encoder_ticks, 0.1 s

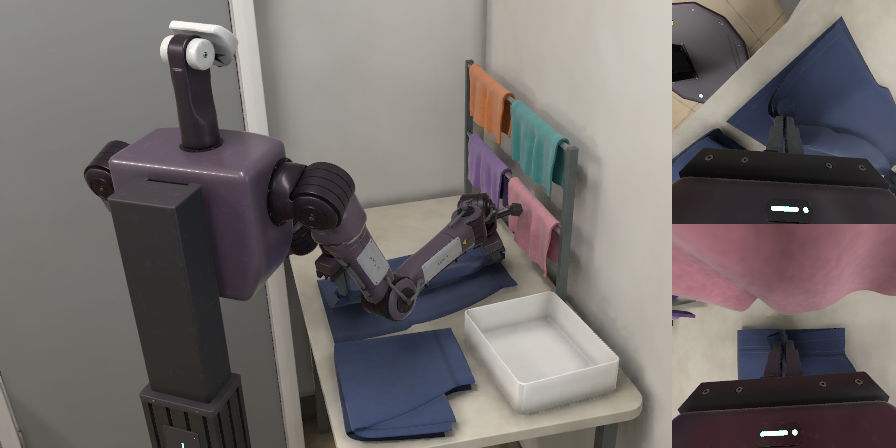R joints 19 14 18 79 -24 -68 62, 627 -434 56, 50 -14 -86, -76 -55 -35, 5. L joints 16 -6 -67 101 9 -107 -44, 326 -146 90, 19 -2 -98, 96 -22 19, 3. Torso joints 760. Base. Camera -1074 -763 1081, 80 36 -47, 37 -92 -7
2264,2207,2258,2942,1780,1275,2759,5,2228,1985,1288,3199,2146,833,1546,3,760,0,0,2048

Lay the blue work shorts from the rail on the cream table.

2259,2209,2269,2940,1752,1288,2774,4,2225,1986,1275,3193,2148,841,1556,4,759,0,0,2048
